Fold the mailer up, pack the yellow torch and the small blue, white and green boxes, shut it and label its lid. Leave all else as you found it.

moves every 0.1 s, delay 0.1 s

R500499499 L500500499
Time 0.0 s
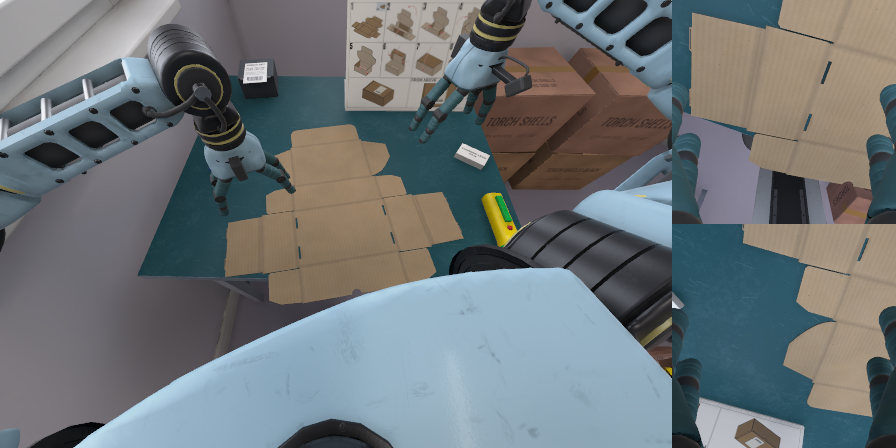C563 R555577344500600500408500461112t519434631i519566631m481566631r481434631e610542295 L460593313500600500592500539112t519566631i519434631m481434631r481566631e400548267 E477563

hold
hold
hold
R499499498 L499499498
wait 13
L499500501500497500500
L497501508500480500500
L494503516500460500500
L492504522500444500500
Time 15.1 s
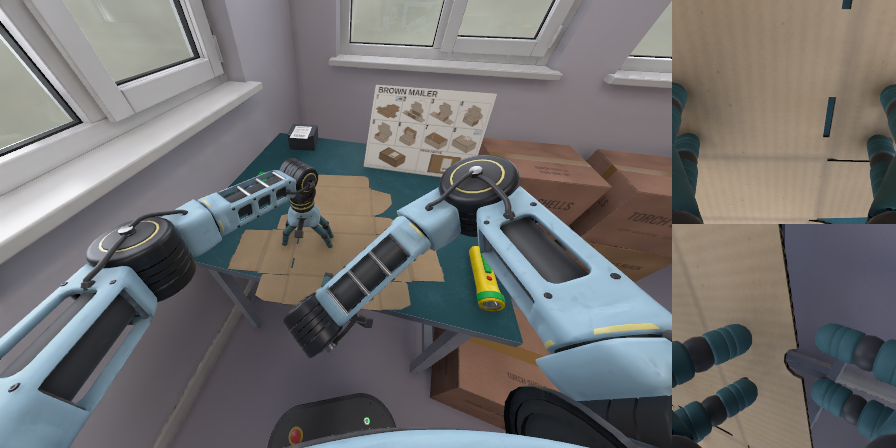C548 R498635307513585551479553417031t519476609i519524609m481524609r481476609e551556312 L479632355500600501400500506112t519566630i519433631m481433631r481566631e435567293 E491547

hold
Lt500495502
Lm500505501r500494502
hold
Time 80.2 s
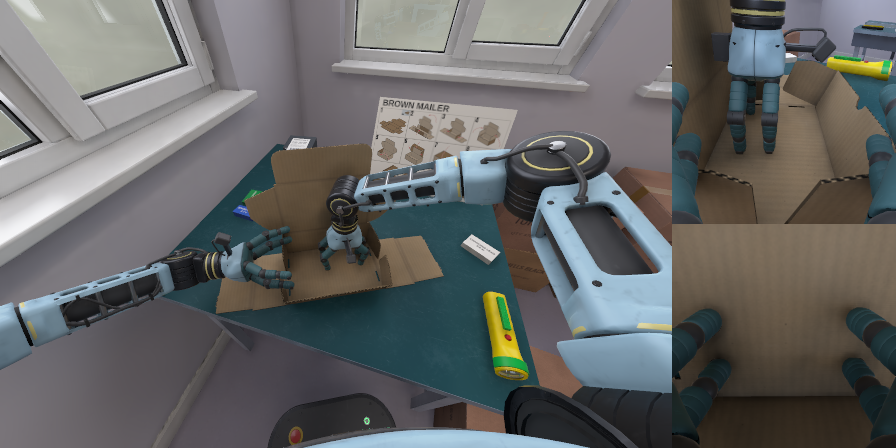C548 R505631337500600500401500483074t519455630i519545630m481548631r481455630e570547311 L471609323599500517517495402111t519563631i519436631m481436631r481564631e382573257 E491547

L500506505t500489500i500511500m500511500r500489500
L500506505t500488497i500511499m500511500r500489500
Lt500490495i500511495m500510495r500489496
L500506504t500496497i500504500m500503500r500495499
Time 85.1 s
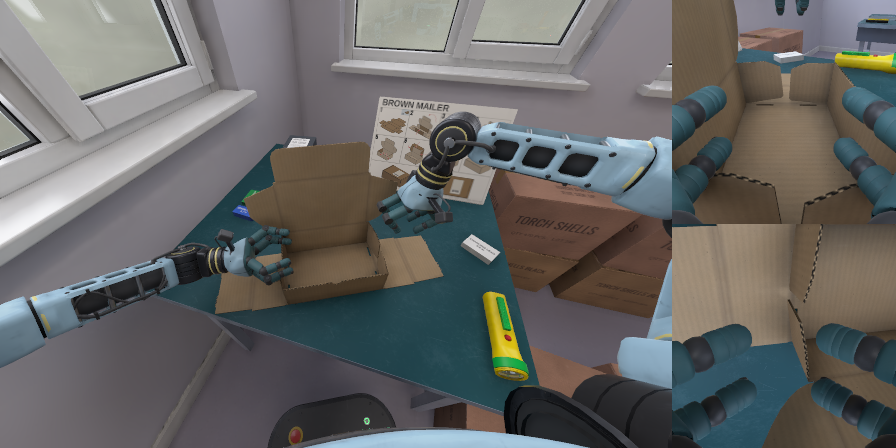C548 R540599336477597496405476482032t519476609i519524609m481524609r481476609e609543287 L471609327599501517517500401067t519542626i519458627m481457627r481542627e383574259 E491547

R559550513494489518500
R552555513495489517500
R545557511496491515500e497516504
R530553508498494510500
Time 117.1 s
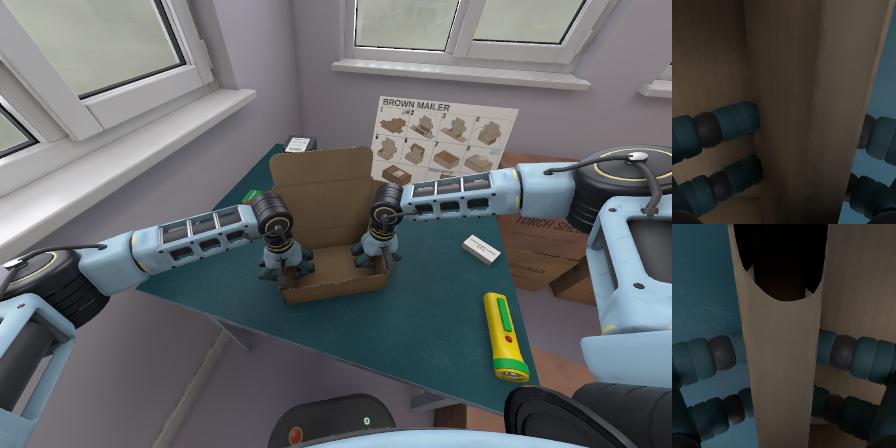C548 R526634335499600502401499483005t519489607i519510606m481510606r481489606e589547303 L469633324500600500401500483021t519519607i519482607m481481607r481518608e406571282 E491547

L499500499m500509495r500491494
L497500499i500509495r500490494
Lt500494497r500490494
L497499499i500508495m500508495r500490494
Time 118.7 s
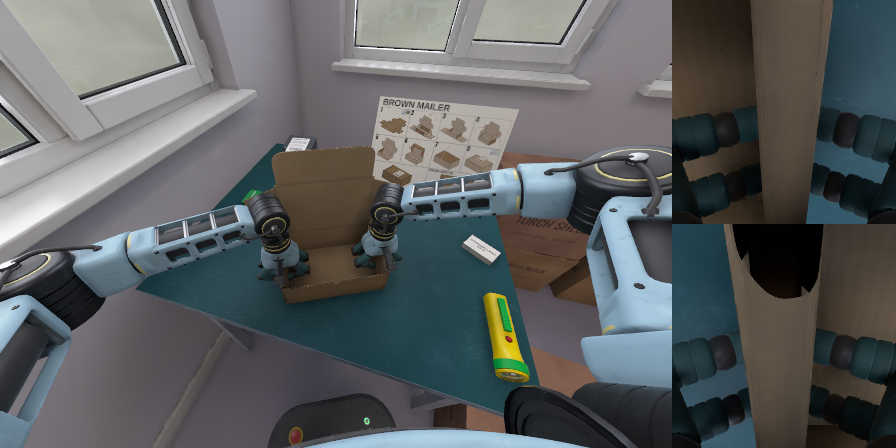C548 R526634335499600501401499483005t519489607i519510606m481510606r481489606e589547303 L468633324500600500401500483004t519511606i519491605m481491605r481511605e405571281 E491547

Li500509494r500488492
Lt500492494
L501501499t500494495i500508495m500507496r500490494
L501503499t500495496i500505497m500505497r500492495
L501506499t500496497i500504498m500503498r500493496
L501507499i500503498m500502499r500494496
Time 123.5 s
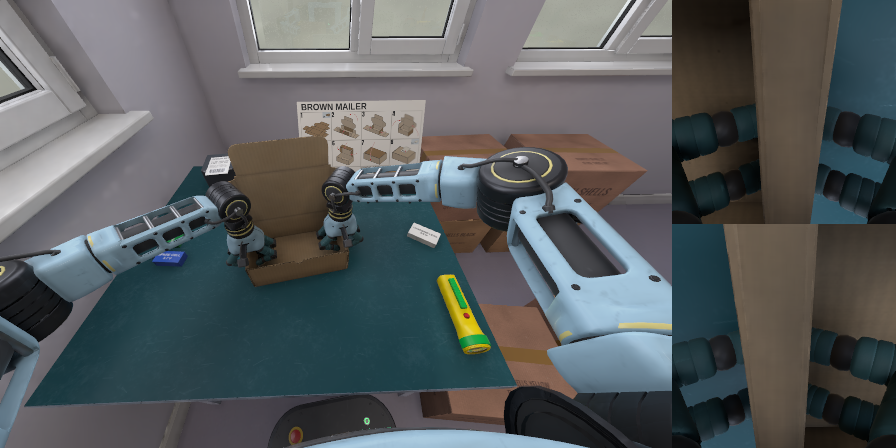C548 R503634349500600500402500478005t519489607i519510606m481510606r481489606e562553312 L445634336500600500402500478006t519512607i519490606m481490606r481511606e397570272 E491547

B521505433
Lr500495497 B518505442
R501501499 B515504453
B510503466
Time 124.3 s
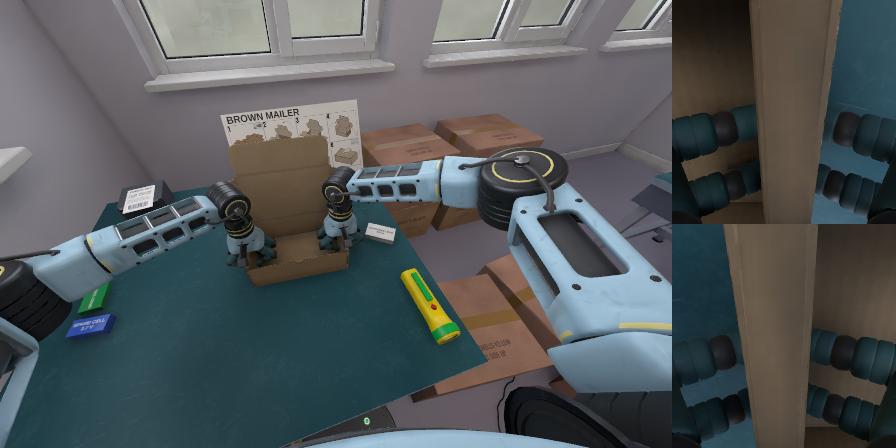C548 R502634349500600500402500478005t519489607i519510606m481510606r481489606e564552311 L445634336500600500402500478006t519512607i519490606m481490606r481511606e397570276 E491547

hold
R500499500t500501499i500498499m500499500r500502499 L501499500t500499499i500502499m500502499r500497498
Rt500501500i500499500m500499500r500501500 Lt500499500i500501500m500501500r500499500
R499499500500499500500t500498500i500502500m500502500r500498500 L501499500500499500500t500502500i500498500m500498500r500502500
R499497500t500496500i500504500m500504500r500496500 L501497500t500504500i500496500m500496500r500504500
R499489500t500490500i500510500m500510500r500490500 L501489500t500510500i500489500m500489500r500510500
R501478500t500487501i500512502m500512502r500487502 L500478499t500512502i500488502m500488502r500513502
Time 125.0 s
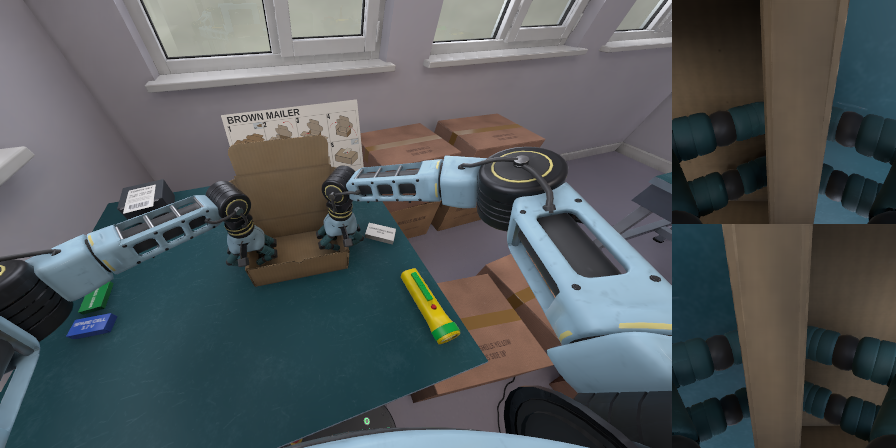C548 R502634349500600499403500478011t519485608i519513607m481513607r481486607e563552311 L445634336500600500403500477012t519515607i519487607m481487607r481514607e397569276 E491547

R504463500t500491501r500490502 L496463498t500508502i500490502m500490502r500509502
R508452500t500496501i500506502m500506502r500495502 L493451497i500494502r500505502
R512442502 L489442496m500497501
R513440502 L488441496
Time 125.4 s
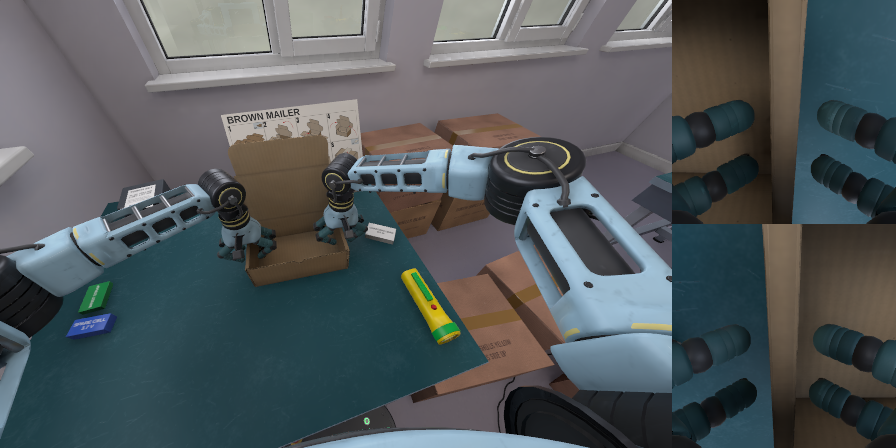C548 R503622349500600500403500478032t519475609i519524609m481524609r481475609e567546310 L444622335500600500403500477032t519525609i519476609m481476609r481525609e395564275 E491547

R511455501500500500500m500501501 L490455497
R506474500 L494474498
hold
R501497500 L500497499
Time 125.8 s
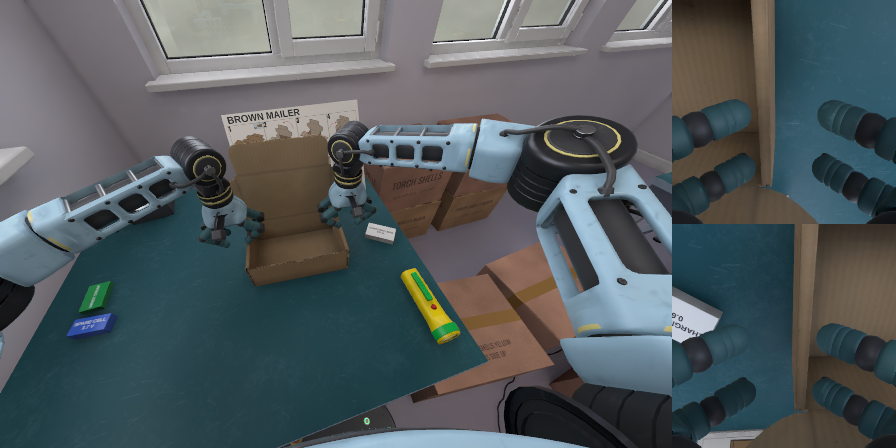C548 R506609350500600500403500477033t519475609i519524609m481525609r481475609e570541309 L441609335500600500403500477033t519525609i519475609m481475609r481525609e393560275 E491547

hold
hold
hold
hold
R501499498 L501499498
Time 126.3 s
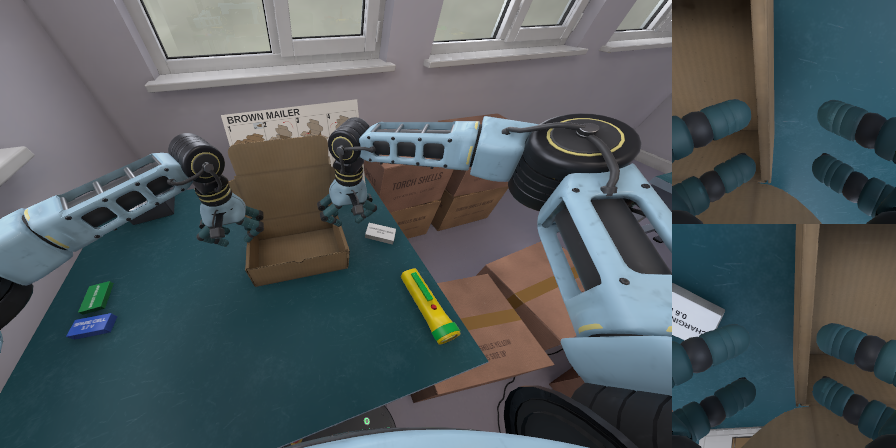C548 R506609350500600500403500477033t519475609i519524609m481525610r481475609e570541309 L441609335500600500403500477033t519525609i519475609m481475609r481525609e394560275 E491547

R502499498 L501498498
hold
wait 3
Lt500501502i500499502m500499502r500501502
Lt500508510i500492510m500492510r500508510
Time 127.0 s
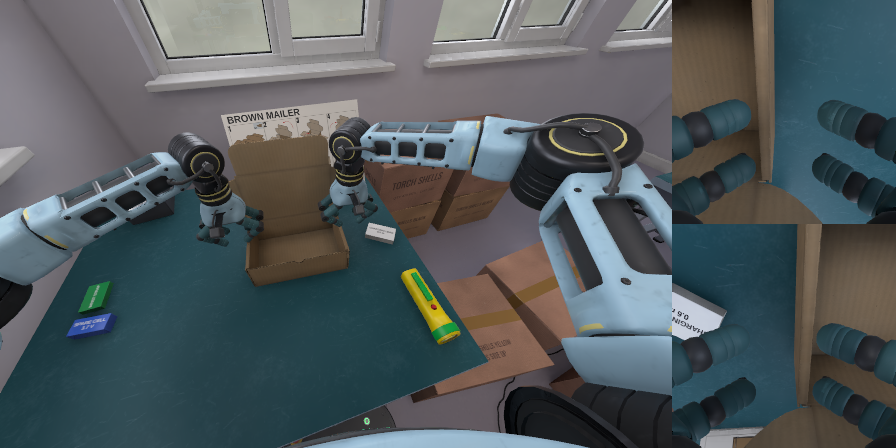C548 R507609350500600500403500478033t519475609i519524609m481525610r481475609e570541309 L441608335500600500403500477033t519525609i519475609m481475609r481525609e394560275 E491547

Lt500521519i500477520m500477520r500522520
Lt500533519i500470520m500470520r500530520
Lt500531511i500469512m500469512r500531512
Li500481504m500481504r500519504
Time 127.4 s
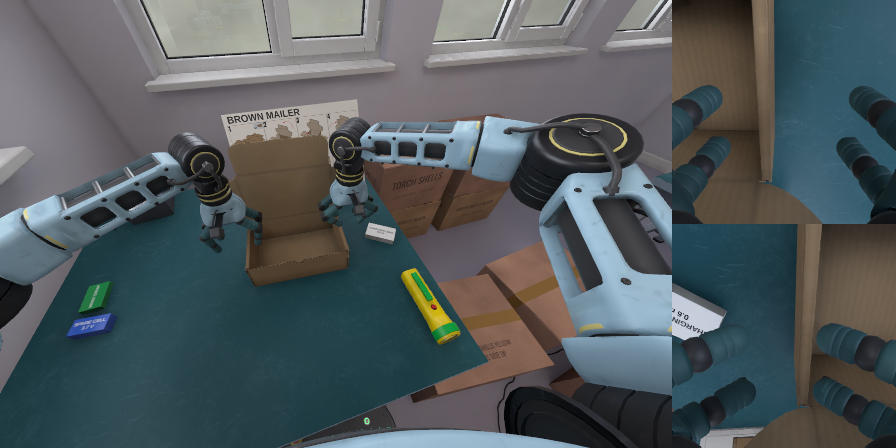C548 R507609350500600500403500478033t519475609i519524609m481525610r481475609e570541309 L441608335500600500403500477086t519553631i519451630m481451630r481549630e394560275 E491547

Lt500508500i500488500m500488500r500512500
hold
hold
Rt500499502i500501502m500501501r500499502
Rt500492510i500509510m500508510r500492510
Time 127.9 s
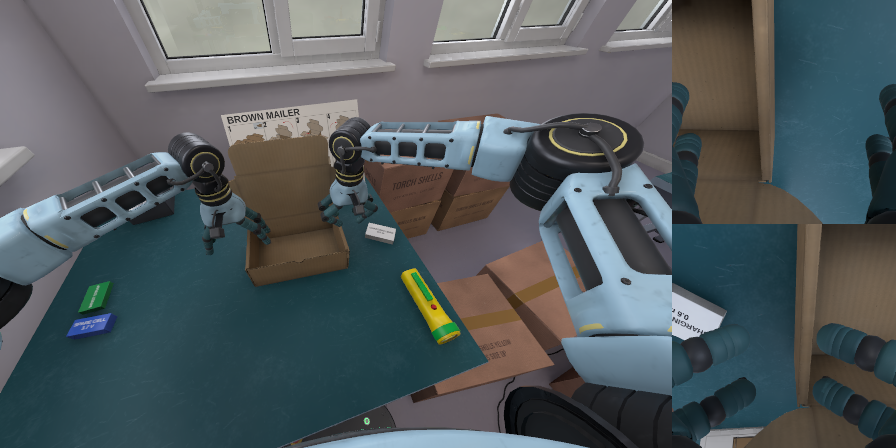C548 R507609350500600500403500478033t519475609i519524609m481525610r481475609e570541309 L441608335500600500403500477112t519566631i519434631m481434631r481566631e394560275 E491547

Rt500479519i500523519m500522519r500478519
Rt500467519i500530520m500530520r500470520
Rt500469511i500531512m500531512r500469512
Ri500519505m500519505r500481505
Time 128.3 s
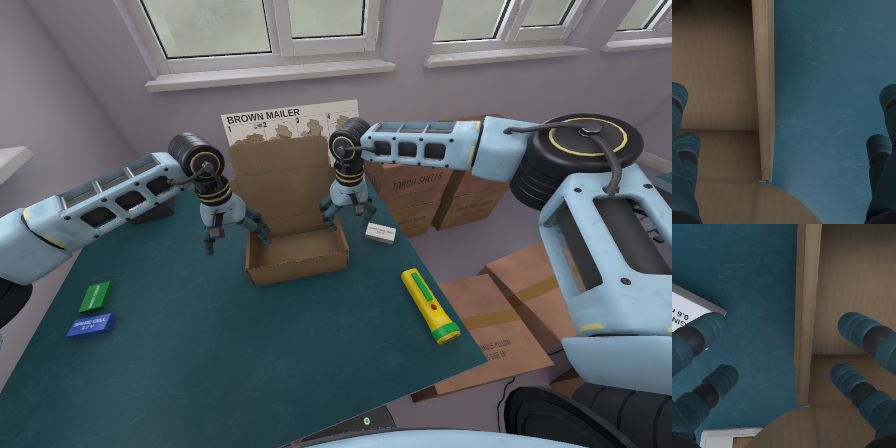C548 R507609350500600500403500477074t519453628i519544627m481544627r481456627e570541309 L441608335500600500403500477112t519566631i519434631m481434631r481566631e394560275 E491547

Rt500492500i500512500m500512500r500488500
hold
hold
R511498489500477500500t500510500i500490500m500490500r500510500 L479497485t500491500i500510500m500510500r500490500
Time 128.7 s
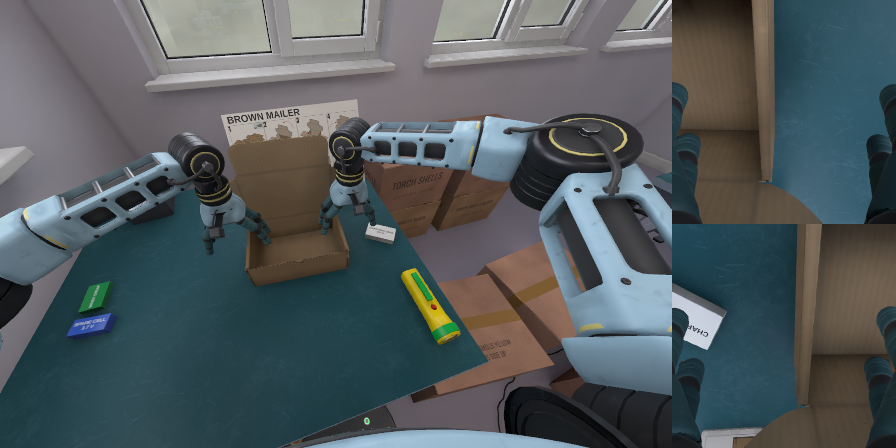C548 R507609350500600500403500478112t519434631i519565631m481565631r481435631e570541309 L441608335500600500403500477112t519566631i519434631m481434631r481566631e394560275 E491547

R522497479500455500500t500512500i500488500m500488500r500512500 L458494471t500496501i500504502m500504502r500496502
R532496470500437500500t500510500i500488500m500489500r500512500 L440491459t500495502i500510503m500510503r500491503
R535496466500430500500t500510499i500489499m500490499r500511499 L434490454500501500500t500497499i500503499m500503499r500497499
R536496466500428500500t500510500i500489500m500489500r500511500e542501483 L433491453t500499498i500501498m500501498r500500498
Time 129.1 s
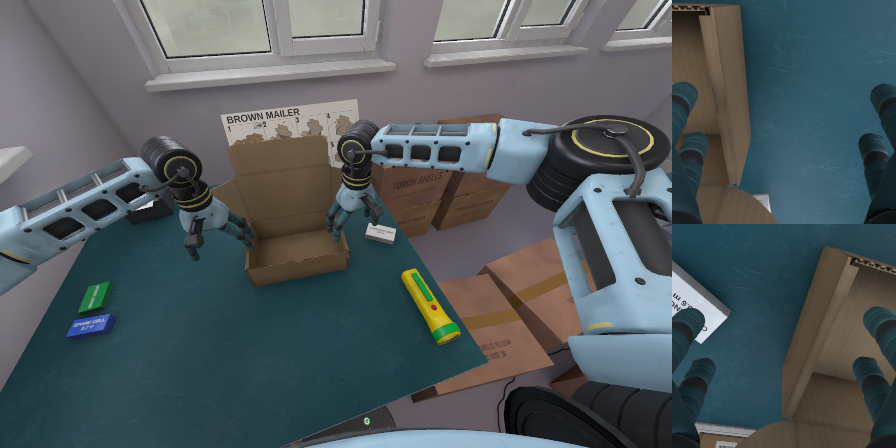C548 R512608345500600500417500444093t519445632i519555631m481555632r481445631e578541306 L431607328500600501403500477105t519561633i519440633m481440633r481560633e386559266 E491547

R536497467500427500500t500511500i500488500m500489500r500512500e540501481 L433491454t500500498i500499498m500499498r500501498
R536496467499427500500t500511500i500489500m500488500r500511500e539502479 L433491454499501501500t500497499i500502499m500502499r500498499
R536497467499427499500t500502500i500496500m500496500r500504500e539505477 L436491456t500497501i500503501m500503501r500498501
R537496467500427499500t500506499i500490499m500490499r500510499e537506475 L453493467t500493502i500511502m500511502r500490502
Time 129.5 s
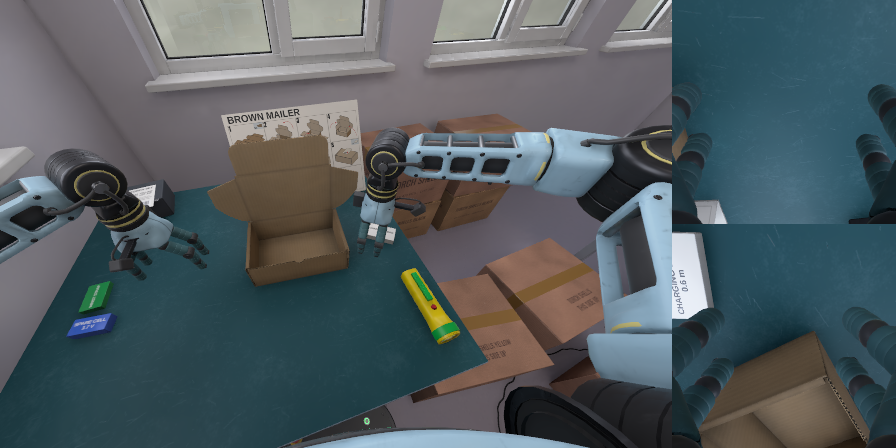C548 R523607335499600501482501402067t519458631i519542631m481542631r481458631e592541301 L410604314501600501402501478099t519558631i519442631m481442631r481558631e375558246 E491547

R537497466500427499500t500501500i500498500m500499500r500502500e537507472 L473496480t500497500i500503500m500503500r500497500
R537497467499427499500t500506499i500492499m500492499r500508499e536508470 L490498492t500494500i500508501m500508501r500492501
R537497467499427499500t500501500i500501500m500501500r500499500e534509468 Lt500502499i500496499m500496499r500503499
R536496467499427499500t500501500m500501500e534511465 Lr500503499
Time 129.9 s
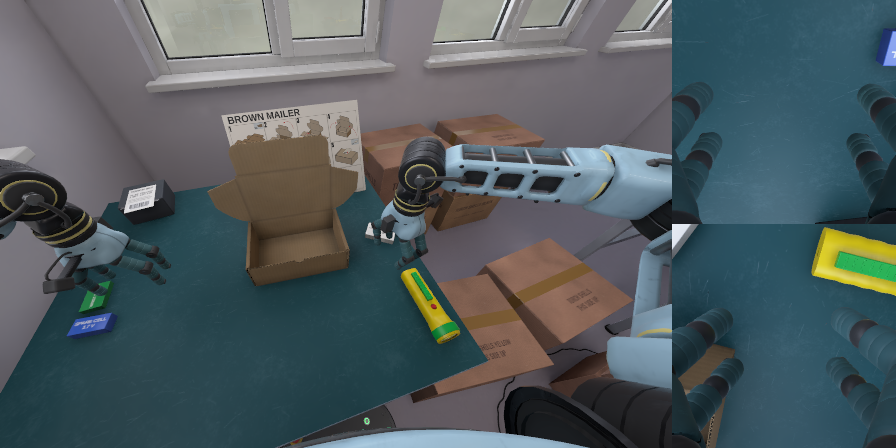C548 R534606325499600501558501419057t519462631i519536631m481537631r481464631e604543292 L398603306500600501402500479087t519552632i519449632m481449632r481552632e372556234 E491547

R536496466499427500500m500502500e532512462
R536497466499427500500e529514460
R534497468500430499500e527514459
R525498477500449499500
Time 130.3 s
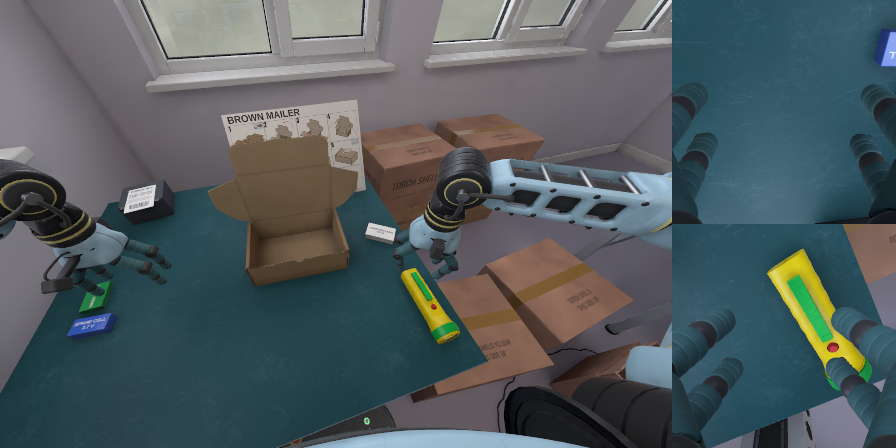C548 R546605314499600500599501485057t519463631i519537631m481537631r481463631e615547280 L398603306500600500402500479093t519554631i519446632m481446632r481555632e372556234 E491547

R515498486500471499500
R506500494
R502500498
R500500499499499500500
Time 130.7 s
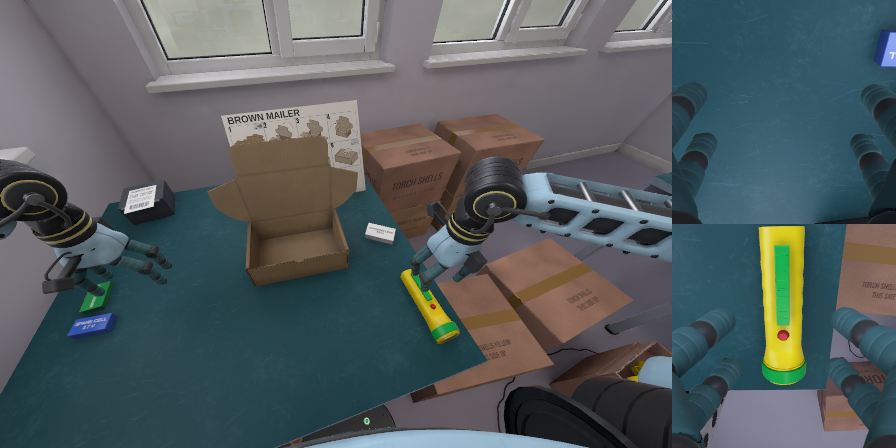C548 R552605309500600501596500529057t519463631i519537631m481537631r481463631e619550272 L398603306500600500402500479093t519555631i519445632m481445632r481555631e372556235 E491547

hold
hold
hold
R502520495
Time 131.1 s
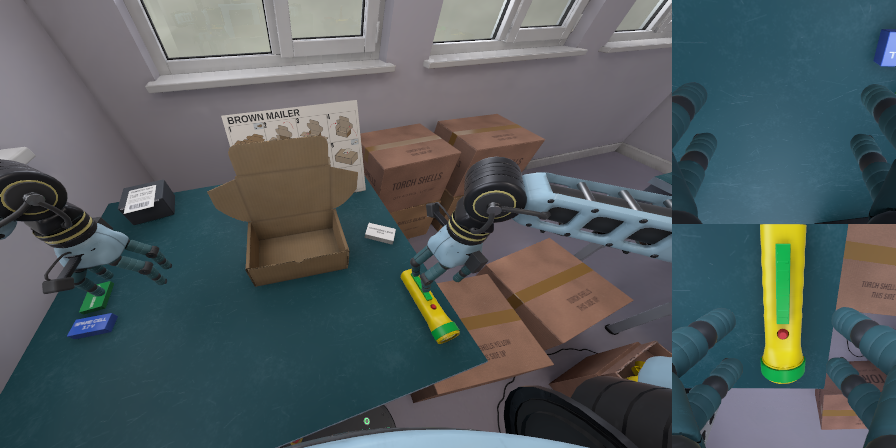C548 R552605309500600500595500530057t519463631i519537631m481537631r481463631e619550272 L398603306500600500402500479093t519555631i519445632m481445632r481555631e372556235 E491547

R503539492500501500500
R503554490
R503556491
R502550493
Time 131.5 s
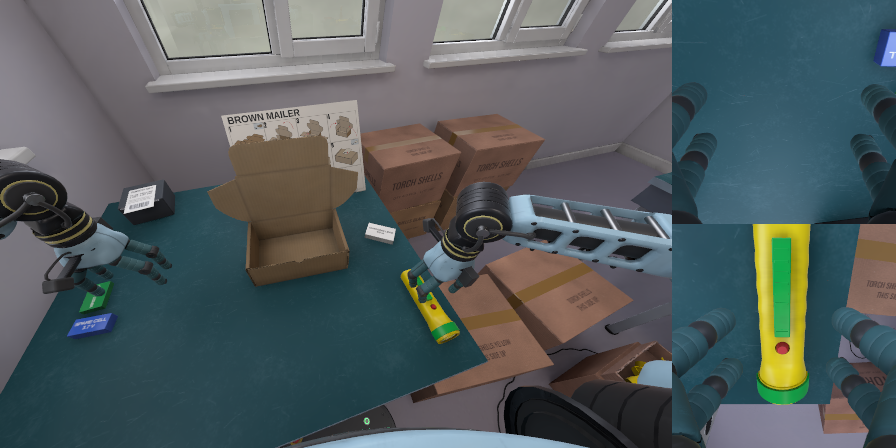C548 R552616307500600499596500529057t519463631i519537631m481537631r481463631e620552271 L398603306500600500402500479093t519555631i519445632m481445632r481555631e372556235 E491547

R501541496
R501526497
hold
R500505499
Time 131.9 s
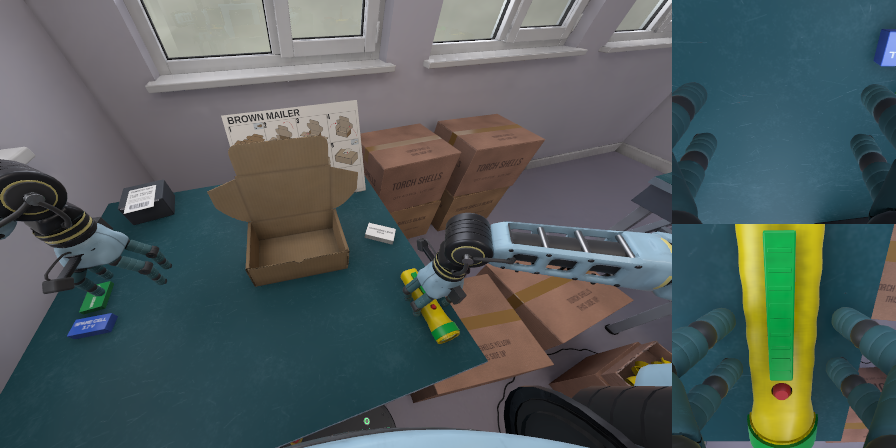C548 R553629306500600499596500529057t519463631i519537631m481537631r481463631e619556272 L398603306500600500402500479093t519555631i519445632m481445632r481555631e372556234 E491547

R500501499
hold
hold
Rt500512500i500488500m500488500r500512500
R500498500
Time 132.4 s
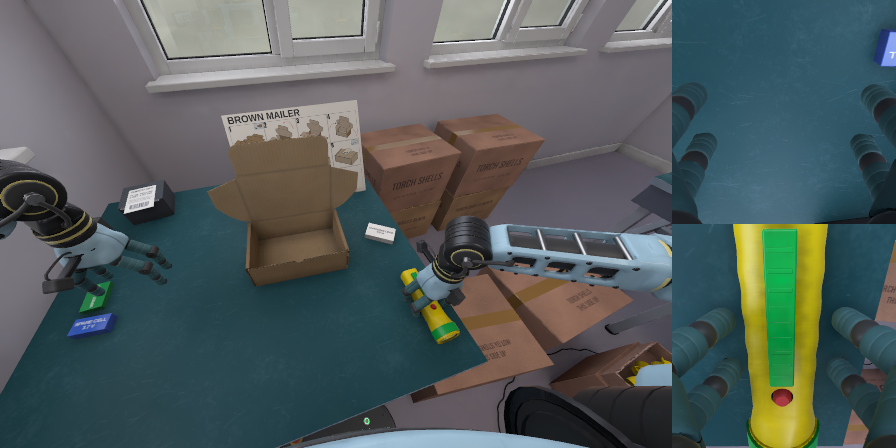C548 R553630306500600500596500529057t519464631i519536631m481537631r481464631e619556272 L398603306500600500402500479093t519555631i519445632m481445632r481555631e372556235 E491547

R500499500t500512500i500488500m500488500r500512500
Rt500501500i500499500m500499500r500501500
Rt500506498i500489497m500490497r500510497
R501500499t500514495i500478493m500479493r500521493
Rt500519493i500471489m500472489r500528489
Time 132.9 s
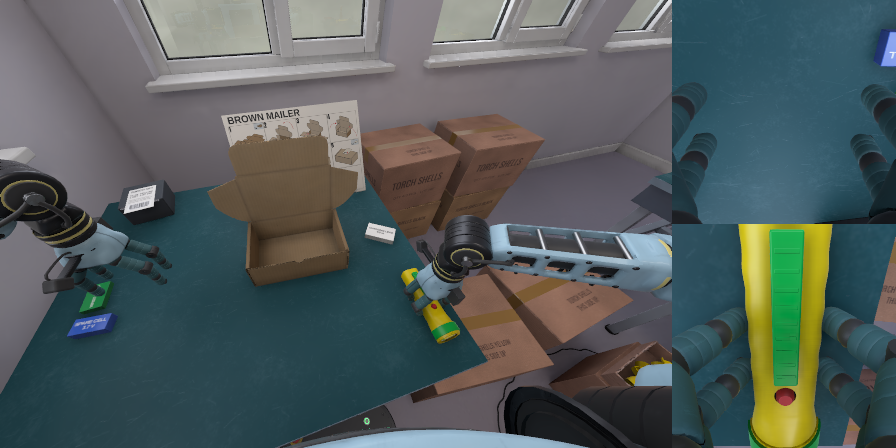C548 R553630306500600500596500529038t519473631i519528631m481527631r481473631e619556273 L398603306500600500402500479093t519555631i519445632m481445632r481555631e372556235 E491547

Rm500473490
Rt500516495r500526491
hold
hold
R500488499
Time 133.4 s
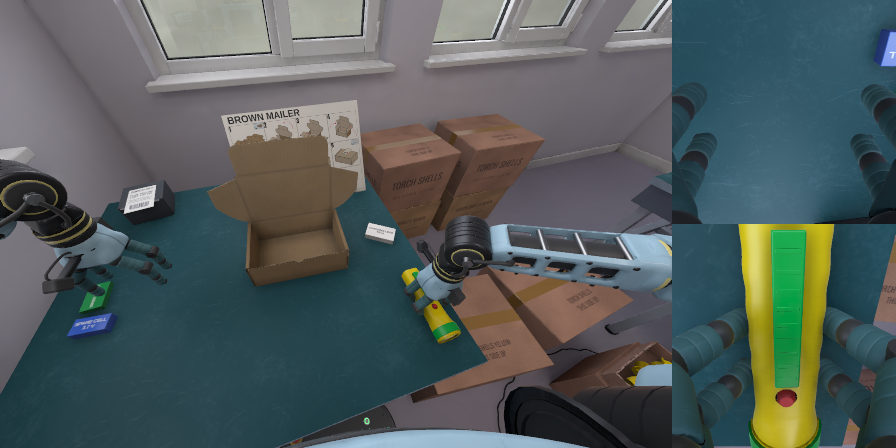C548 R553630306500600500596500529035t519475630i519527631m481526631r481475630e619556272 L398603306500600500402500479093t519555631i519445632m481445632r481555631e372556235 E491547

R500474499
R500456499
R498444500500499500500
R489442504501494499500e495481509
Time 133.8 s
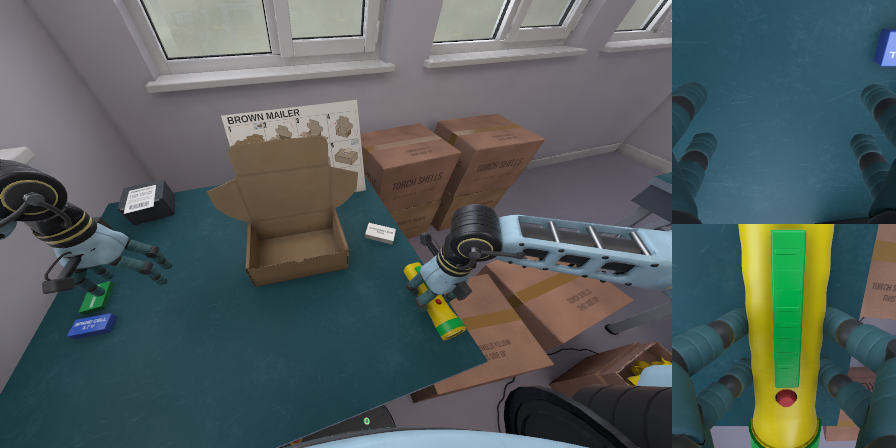C548 R553621306500600500596500529035t519475630i519527631m481526631r481475630e620555271 L398603306500600500402500479093t519555631i519445632m481445632r481555631e372556234 E491547

R477448509503487498500e484477527
R459462517505477496500e470471548
R443475524507469495500e455470561
R431484528508463495500e443471565
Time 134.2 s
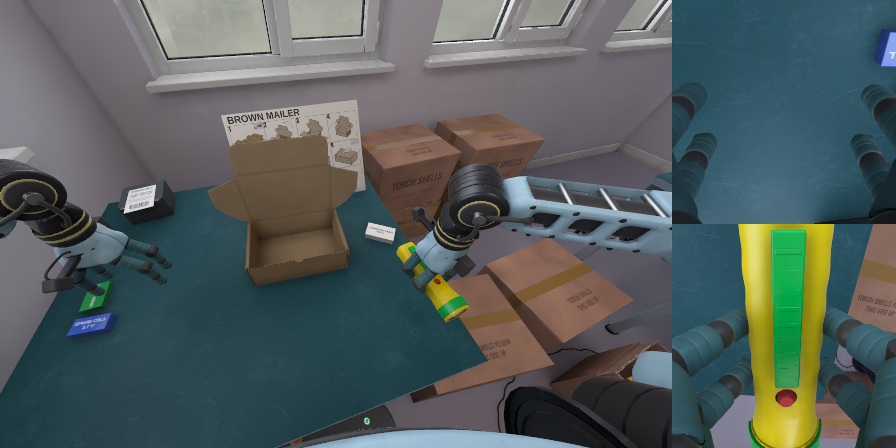C548 R545605310502600504590497543035t519475630i519527631m481526631r481475630e616548277 L397603307500600500402500479093t519555631i519445632m481445632r481555631e372556235 E491547

R425489530509460495500e436475560
R423490530509458496500e432479551
R423491530510458496500
R423494530510458496500
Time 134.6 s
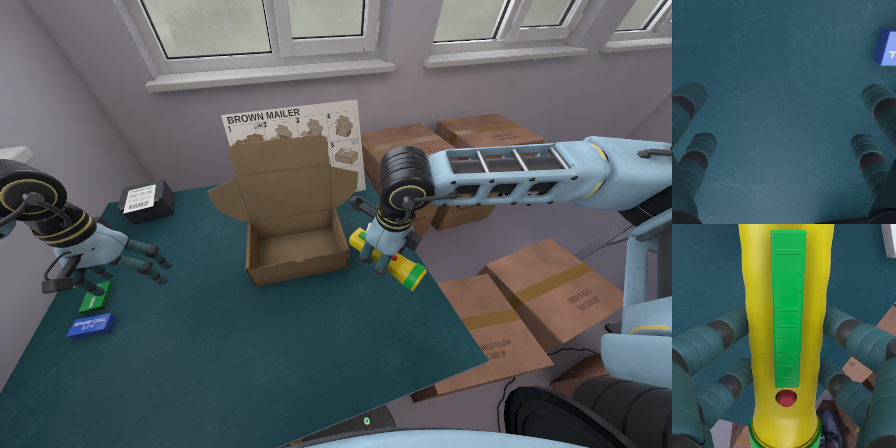C548 R522602319504599514563486576035t519475630i519527631m481526631r481475630e597540296 L398603306500600500402500479093t519555631i519445632m481445632r481555631e372556234 E491547

R423496531510458496500
R423499531510457496500
R424500531510457496500
R424501531510457496500
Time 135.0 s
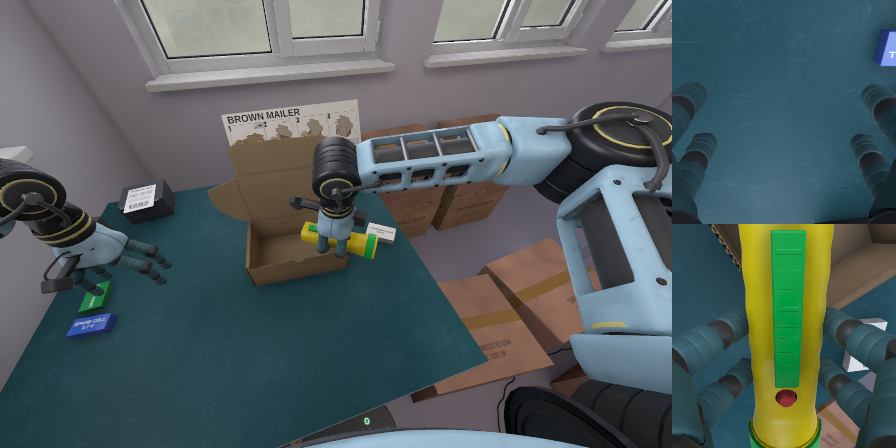C548 R495601331500597526516475595035t519475630i519527631m481526631r481475630e570537308 L398603306500600500402500479093t519555631i519445632m481445632r481555631e373556234 E491547

R428501529510460497500
R448501521508470498500
R471500512
hold
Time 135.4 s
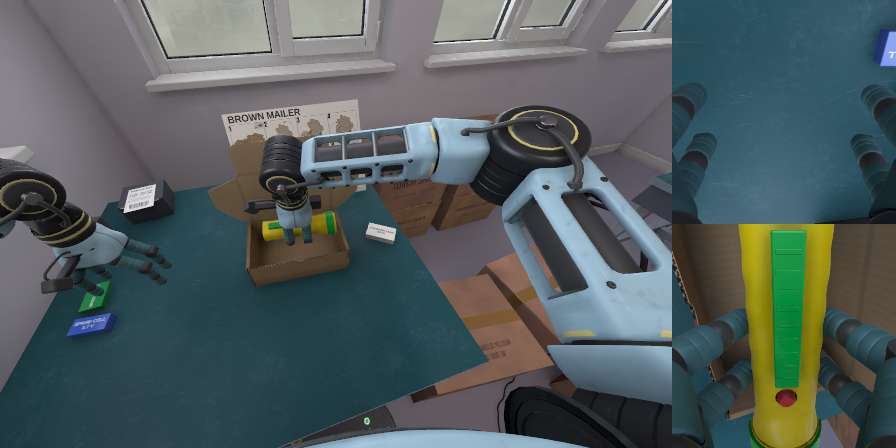C548 R477601339494595532482468593035t519475630i519527631m481526631r481475630e556539310 L398603306500600500402500478093t519555631i519445632m481445632r481555631e373556234 E491547

hold
hold
hold
hold
hold
